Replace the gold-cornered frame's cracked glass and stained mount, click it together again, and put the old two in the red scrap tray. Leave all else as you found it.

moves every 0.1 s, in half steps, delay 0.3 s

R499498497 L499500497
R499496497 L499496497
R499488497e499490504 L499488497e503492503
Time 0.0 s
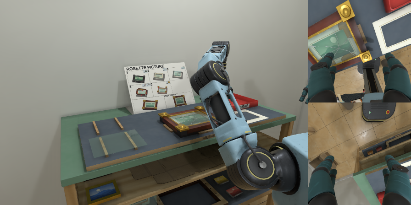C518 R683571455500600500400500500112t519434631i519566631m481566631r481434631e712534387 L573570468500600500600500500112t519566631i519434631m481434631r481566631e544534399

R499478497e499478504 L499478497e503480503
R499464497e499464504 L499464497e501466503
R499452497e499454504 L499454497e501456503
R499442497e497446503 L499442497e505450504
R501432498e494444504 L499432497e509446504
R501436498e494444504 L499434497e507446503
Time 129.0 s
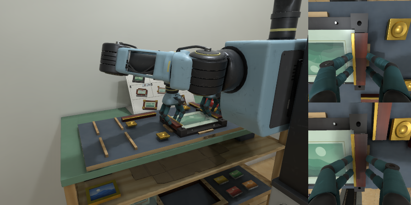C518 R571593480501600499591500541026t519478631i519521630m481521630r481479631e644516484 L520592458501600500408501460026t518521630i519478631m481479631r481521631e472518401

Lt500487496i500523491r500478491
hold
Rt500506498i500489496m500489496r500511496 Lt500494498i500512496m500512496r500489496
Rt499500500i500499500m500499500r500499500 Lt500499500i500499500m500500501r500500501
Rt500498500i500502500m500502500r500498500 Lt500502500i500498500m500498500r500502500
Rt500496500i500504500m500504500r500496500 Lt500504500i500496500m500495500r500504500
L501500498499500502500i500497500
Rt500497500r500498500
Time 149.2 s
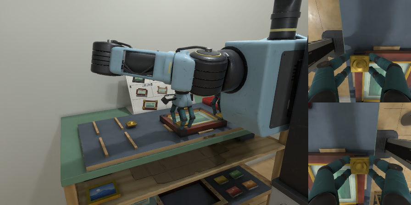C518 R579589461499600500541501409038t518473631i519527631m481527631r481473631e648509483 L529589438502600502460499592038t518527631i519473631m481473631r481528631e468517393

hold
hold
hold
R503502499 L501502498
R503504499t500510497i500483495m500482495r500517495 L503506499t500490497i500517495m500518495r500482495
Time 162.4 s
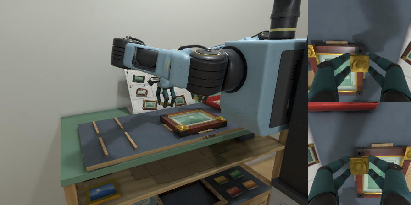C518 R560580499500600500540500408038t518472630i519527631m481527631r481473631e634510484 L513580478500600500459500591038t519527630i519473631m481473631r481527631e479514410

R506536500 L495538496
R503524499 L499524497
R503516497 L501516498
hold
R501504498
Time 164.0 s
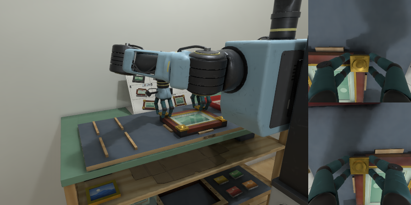C518 R562591500499600499539500408043t518469631i519529631m481530631r481470631e635515484 L511591477501600500459500591043t519530631i519471631m481470631r481529631e478519410

R501492498t500501500 L501494498i500498500
R499486497500498500500 L501488498
R499480497t500500501i500502500m500501500r500499500 L503480499501500503500i500498500r500501500
R501480496503498499500t500499500 L503478497
R501484496t500499500
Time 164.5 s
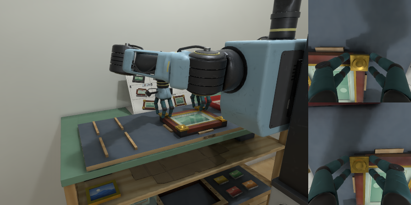C518 R562590500499600499540500408044t518469631i519529631m481530631r481470631e635515484 L511591477502600500459500591045t519531631i519469631m481469631r481530631e478519410

Rr500499500 Lt500501500
hold
Rt500506500i500495500m500495500r500506500 Lt500494500i500506500m500506500r500494500
Rt500512500i500489500m500489500r500512500 Lt500488500i500512500m500512500r500488500
Rt500512500i500489500m500489500r500512500 L501498498i500512500m500512500r500488500
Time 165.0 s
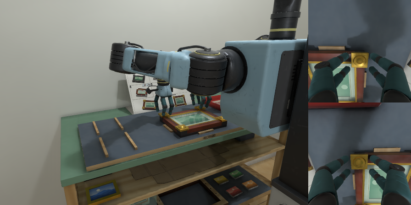C518 R562588499500600500540500409046t518469631i519531631m481531631r481469631e635514484 L511588477500600501459500591046t519531631i519468631m481469631r481531631e478518410

Rt500501500i500498500m500498500r500503500 Lt500499500i500503500m500503500r500497500
Rt500506498i500490498m500490498r500510497 Lt500494498i500510497m500511497r500490497
Rt500502500i500498500m500498500r500503500 Lt500498500i500503499m500504499r500496499
Rt500508498i500490497m500490497r500511497 Lt500492498i500512497m500512496r500488496
Rt500500501i500500501m500500501r500499501 Lt500500501i500500501m500498501r500501501
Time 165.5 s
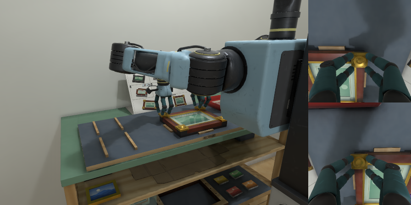C518 R562588499500600500540500409027t518479631i519522630m481522631r481480631e635514484 L511588477500600500459500591026t519521631i519479631m481480631r481520631e478518410

Rt500503499i500494498m500493498r500506498 Lt500497499i500505499m500506499r500495499
Rt500497502i500504502m500503502r500497502 Lt500502501i500496502m500495502r500505502
Rt500499501i500502501r500496501 L501500498
R501504498i500503502 L501504498
R501510498r500497501 L501510498t500501501
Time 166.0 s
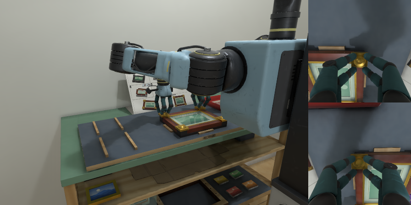C518 R562588499500600500540500409015t518484630i519515629m481514629r481487629e635514484 L511588477500600500459500591014t519516630i519486629m481487630r481513629e478518410

R503516499 L503514499
R503516499 L503518499
R503522499 L501524498
R500526500 L500528500i500498501
R500526500 Lm500498501
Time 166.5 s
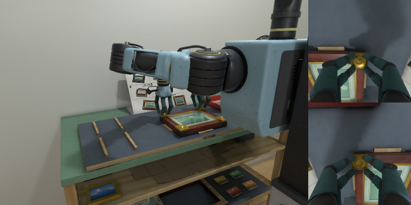C518 R562589499499600501540501408019t518482631i519517631m481517631r481482631e634514484 L511589477500600501459499591019t519518631i519483630m481483630r481518631e478518410

Rr500501500
Lm500497502r500500501
Ri500502501m500502501 Li500497502
hold
Li500496502m500496502r500501501
Rr500502500
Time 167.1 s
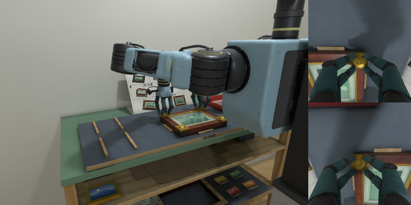C518 R562589499499600501540502409019t519481631i519517630m481517630r481481631e634515484 L511589477500600501459499591019t519518631i519483630m481483631r481518631e478519410

Rm500503502
R501518503t500487500i500517501m500517501r500488500 L500520500t500513501i500482502m500482502r500515501
R501504503t500472499i500533500m500533500r500472499 L500506500t500529500i500466500m500465500r500531500
R504478500t500467499i500538499m500539499r500467499 L499480497t500534499i500460498m500459498r500536498e498484495
R510436495t500477498i500523499m500526498r500472498 L497442486t500521498m500463497r500523498e492470486
R534408479t500496500i500504499m500505499r500492499 L493408461t500503499i500493499m500492498r500505499e479458464
R565410463t500505501i500495501m500494501r500503501 L485410426t500495501i500506501m500507501r500496501e465464440
R588428454i500494501m500493501 L477428403i500509502m500511502e458472420
R602442451r500505501 L468442392e456480406
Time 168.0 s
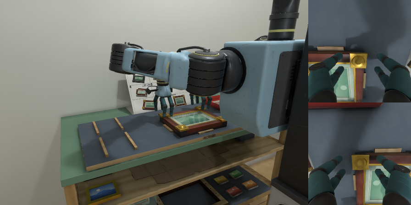C518 R562584500500600500540500409083t519450630i519549630m481551630r481451630e638511484 L511584477500600500459500591085t519549630i519448630m481446630r481549630e476515407

R606452451t500502500 L465452388r500498500
R606456451 L467456389t500499500i500502500m500502500
R592462454m500499500 L473462402
R571470465e564494473 L480470424
R545482477 L486480452
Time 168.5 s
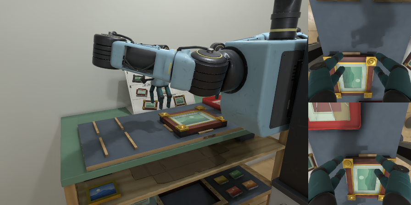C518 R583569489499600501540502408071t519457631i519544631m481544631r481456631e660505479 L504569455500600502459498591071t519544631i519456631m481456631r481544631e467511387

R523492490 L492492476496500500500
hold
hold
hold
hold
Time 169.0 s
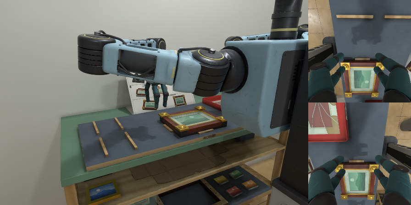C518 R593565485499600501540501409070t519457631i519544631m481543631r481457631e669505475 L502565444500600501459499591070t519543631i519457631m481457631r481543631e465511377

hold
hold
hold
hold
hold
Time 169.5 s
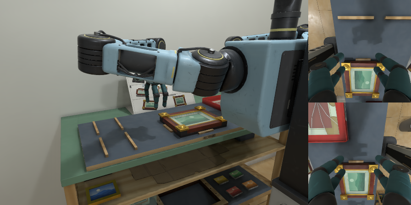C518 R593565485500600500540500409070t519457631i519544631m481543631r481457631e669505476 L502565444500600500459500591070t519543631i519457631m481457631r481543631e465511377

hold
hold
hold
hold
hold
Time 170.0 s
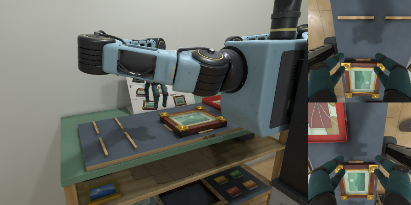C518 R593565485500600500540500409070t519457631i519544631m481543631r481457631e669505476 L502565444500600500459500591070t519543631i519457631m481457631r481543631e465511377

hold
hold
hold
hold
hold
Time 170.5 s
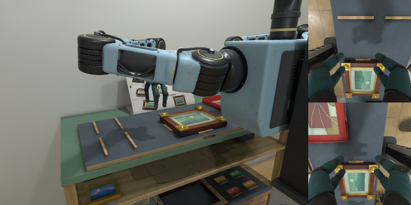C518 R593565485500600500540500409070t519457631i519544631m481543631r481457631e669505476 L502565444500600500459500591070t519543631i519457631m481457631r481543631e465511377

done
